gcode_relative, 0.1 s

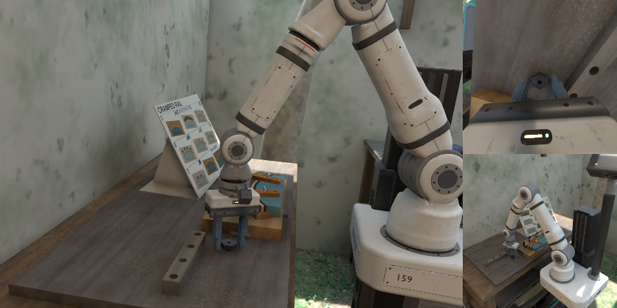R 164 -415 42, 0 0 -100, 54 -84 0, 45. Base. Camera 963 -255 457, -95 -20 -25, -23 97 7

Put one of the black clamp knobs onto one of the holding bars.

G91 G1 X-0.1 Y0.0 Z0.0 A-0.2 B-0.5 C0.0 S5.3
